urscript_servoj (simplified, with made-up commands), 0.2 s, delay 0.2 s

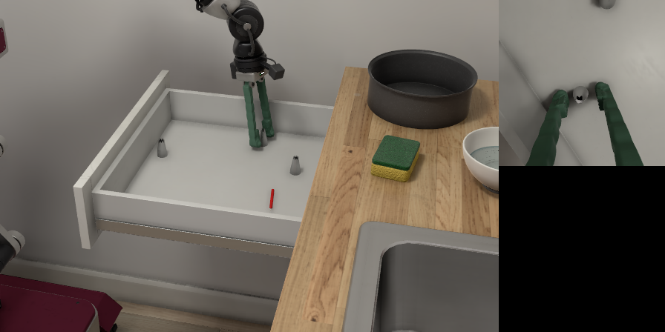R joints -25 79 -11 53 6 41 40, 717 225 783, 16 -6 -98, -34 -94 1, 38. Torso joints 283. Camera 1005 -1171 1613, -19 82 -54, 97 22 0
servoj([-0.4450, 1.3705, -0.1997, 0.9261, 0.0975, 0.7104, 0.6944])
rq_move(155)
set_torso([0.283])

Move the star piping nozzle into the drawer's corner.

servoj([-0.4444, 1.3731, -0.1993, 0.9208, 0.0977, 0.7148, 0.6944])
rq_move(221)
